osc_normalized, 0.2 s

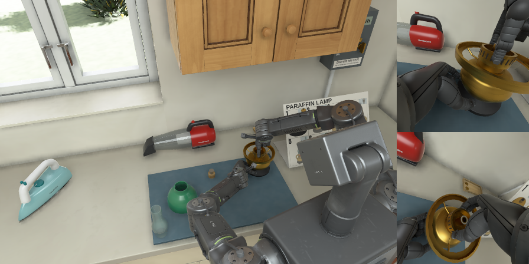R 611 -214 124, -7 7 -100, 76 -65 -10, 48, tips 11 10 104, 22 69 105, 5 71 105, -8 36 47, -18 35 43. L 608 -174 34, 6 -77 -63, -100 -7 0, 33, tips 14 -9 104, 13 -71 105, 6 -37 61, -9 -34 55, -18 -33 49. Base. Camera -164 398 1030, 71 -30 -63, -42 -90 -5

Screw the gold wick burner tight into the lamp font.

[0.000, -0.002, 0.000, 0.000, 0.000, 0.000, 0.18, -0.023, -0.101, 0.076, 0.008, 0.057, 0.025, 0.000, 0.053, 0.028, 0.000, 0.000, 0.000, 0.000, 0.000, 0.000, 0.000, 0.000, 0.000, 0.000, 0.000, 0.000, 0.22, -0.004, 0.006, 0.000, 0.000, 0.000, 0.000, 0.000, 0.000, 0.000, 0.000, 0.000, 0.000, -0.002, 0.000, 0.007, 0.000, 0.000, 0.000]
